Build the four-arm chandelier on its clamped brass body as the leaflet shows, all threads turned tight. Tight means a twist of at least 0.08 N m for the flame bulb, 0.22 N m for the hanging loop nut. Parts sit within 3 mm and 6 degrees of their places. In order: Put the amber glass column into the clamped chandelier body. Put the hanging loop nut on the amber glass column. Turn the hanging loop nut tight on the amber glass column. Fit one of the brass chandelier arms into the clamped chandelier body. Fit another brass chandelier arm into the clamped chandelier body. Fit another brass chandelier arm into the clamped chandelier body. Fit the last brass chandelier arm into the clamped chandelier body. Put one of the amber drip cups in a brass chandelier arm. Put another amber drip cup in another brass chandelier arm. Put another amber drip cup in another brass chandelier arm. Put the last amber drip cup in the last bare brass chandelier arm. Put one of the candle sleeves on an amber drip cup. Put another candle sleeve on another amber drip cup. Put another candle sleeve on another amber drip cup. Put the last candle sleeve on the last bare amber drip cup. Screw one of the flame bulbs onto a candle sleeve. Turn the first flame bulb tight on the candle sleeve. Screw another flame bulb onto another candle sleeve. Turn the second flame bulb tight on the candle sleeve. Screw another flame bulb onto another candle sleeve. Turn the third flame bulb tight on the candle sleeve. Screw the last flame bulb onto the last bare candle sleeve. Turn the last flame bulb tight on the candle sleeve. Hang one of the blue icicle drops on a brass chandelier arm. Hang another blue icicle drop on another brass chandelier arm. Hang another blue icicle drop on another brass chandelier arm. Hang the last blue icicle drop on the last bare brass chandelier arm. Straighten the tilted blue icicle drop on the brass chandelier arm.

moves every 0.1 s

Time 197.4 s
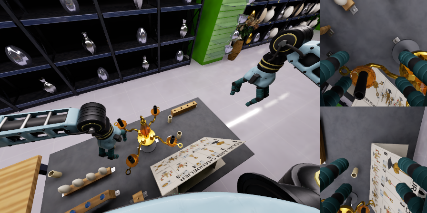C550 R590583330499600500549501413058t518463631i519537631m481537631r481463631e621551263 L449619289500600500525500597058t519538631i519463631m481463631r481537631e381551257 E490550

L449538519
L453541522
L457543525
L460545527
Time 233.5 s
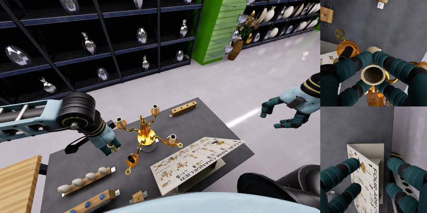C550 R605583301500600500543500410033t518475631i519524631m481524631r481476631e623543228 L454604285499600503432498573000t519506630i519492630m481492630r481508630e382545259 E490550

L549495485500495498500
L537499486
L521500491
hold
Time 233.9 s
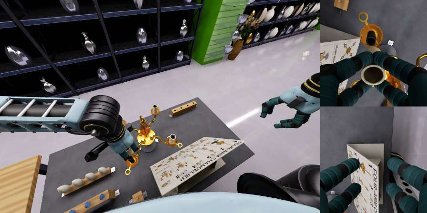C550 R604583301500600500543500410033t518475631i519524631m481524631r481476631e622543228 L468602281500600503429498570000t519506630i519492630m481492630r481508630e392543270 E490550

Lt500496498i500507497m500507497r500494497
hold
hold
hold
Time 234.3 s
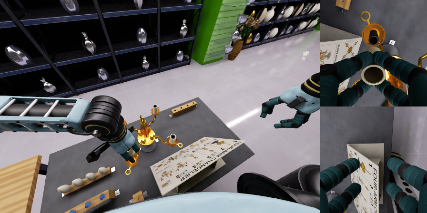C550 R605583301500600500543500410033t518475631i519524631m481524631r481476631e623543228 L469602281501600503429499570000t519506630i519492630m481492630r481508630e393543271 E490550

hold
L499500498
L498500498
hold
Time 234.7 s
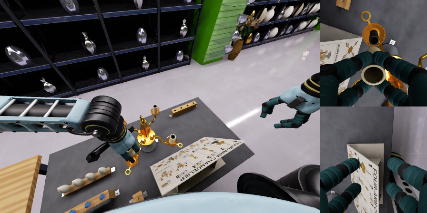C550 R605583301500600500543500410033t518475631i519524631m481524631r481476631e623543228 L469602281501600502429499570000t519506630i519492630m481492630r481508630e392543271 E490550

hold
hold
L495506494
L490512490
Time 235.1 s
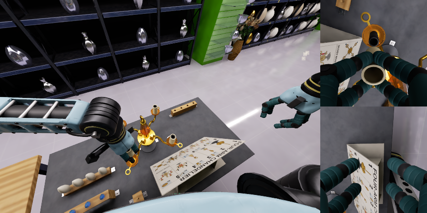C550 R605583301500600500543500410033t518475631i519524631m481524631r481476631e623543228 L468604280501600502429499570000t519506630i519492630m481492630r481508630e392543270 E490550

L490517490
L493518493
L496518496
L499518499
